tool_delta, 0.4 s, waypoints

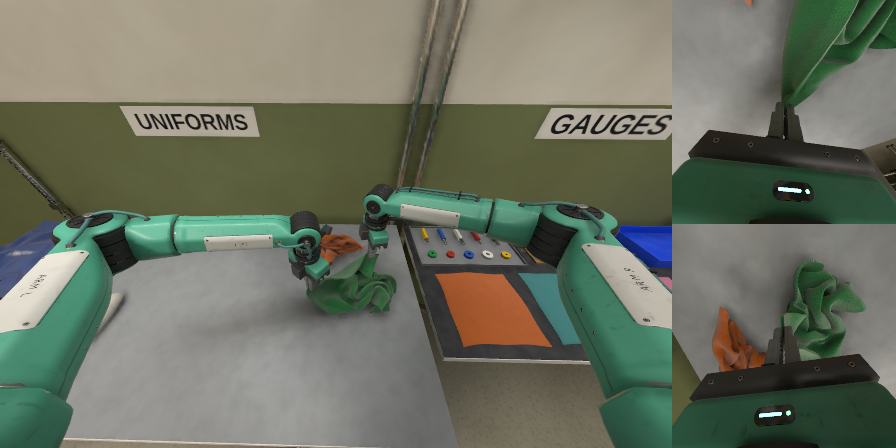R 117 550 504, -1 100 0, 17 0 -99, 4. L -72 551 383, 0 100 0, 75 0 -66, 3. Base. Head 0 40. Camera 1475, 0 65 76, 100 0 0

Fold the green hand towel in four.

R503526450500500499502 L485499450500501520497 B500500500
